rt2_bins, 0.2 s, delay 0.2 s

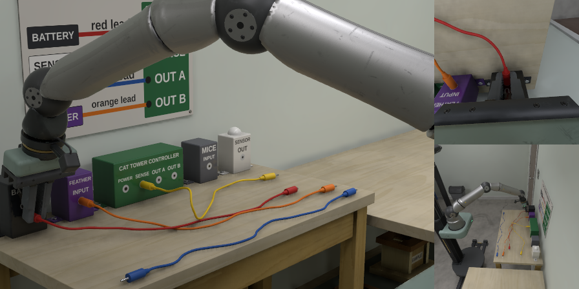R 734 274 43, 30 0 -95, -1 100 0, 12. Base. Camera -251 847 419, 68 -70 -23, -72 -70 0

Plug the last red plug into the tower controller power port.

0 127 128 131 128 128 128 194 128 128 128
